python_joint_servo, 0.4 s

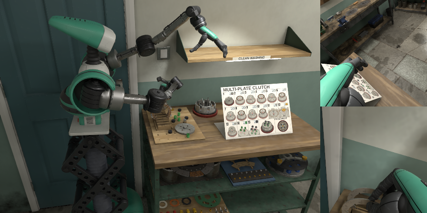R joints 76 -9 -84 55 116 -55 -32, 384 273 130, -41 20 -89, 7 98 18, 0, tips 15 41 124, 16 53 126, 6 43 70, -10 40 62, -21 40 56. L joints 111 -5 -49 38 71 -92 25, 564 -85 493, -19 -22 -96, -91 41 9, 96, tips 15 33 109, 21 -127 110, 4 -127 111, -12 -128 107, -30 -121 88. Torso joints 315. Base. Camera 143 -1204 801, 15 88 -44, 99 -17 0
right.servo_j([1.319, -0.151, -1.459, 0.968, 2.022, -0.964, -0.552])
right.gripper.move(0.000)
right.move_thumb(0.015, 0.041, 0.124)
right.move_index(0.016, 0.053, 0.126)
right.move_middle(0.006, 0.043, 0.070)
right.move_ring(-0.010, 0.040, 0.062)
right.move_little(-0.021, 0.040, 0.056)
left.servo_j([1.942, -0.090, -0.863, 0.660, 1.247, -1.614, 0.440])
left.gripper.move(0.096)
left.move_thumb(0.015, 0.033, 0.109)
left.move_index(0.021, -0.127, 0.110)
left.move_middle(0.004, -0.127, 0.111)
left.move_ring(-0.012, -0.128, 0.107)
left.move_little(-0.030, -0.121, 0.088)
torso.move(0.315)
base.move(0.000, 0.000, 0.000)

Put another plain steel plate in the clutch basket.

right.servo_j([1.388, -0.098, -1.479, 1.109, 2.031, -0.927, -0.433])
right.move_thumb(0.016, 0.052, 0.120)
right.move_index(0.018, 0.041, 0.121)
right.move_middle(0.006, 0.043, 0.065)
right.move_ring(-0.010, 0.041, 0.058)
right.move_little(-0.021, 0.040, 0.054)
left.servo_j([1.941, -0.090, -0.863, 0.662, 1.247, -1.614, 0.442])
left.move_thumb(0.015, 0.033, 0.110)
left.move_index(0.021, -0.126, 0.110)
left.move_middle(0.004, -0.126, 0.111)
left.move_ring(-0.012, -0.127, 0.108)
left.move_little(-0.030, -0.123, 0.085)
